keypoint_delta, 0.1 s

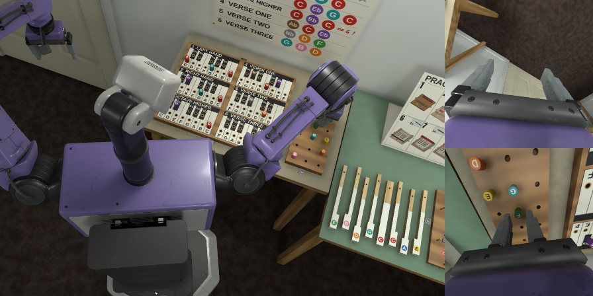R 445 1222 660, -1 100 0, -94 0 33, 29. L -424 1036 758, 0 100 0, -100 0 -8, 94. Base. Camera 1290, 7 91 41, 100 -8 0

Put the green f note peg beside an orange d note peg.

R500502499502501500502501500 L499500500 B500500500
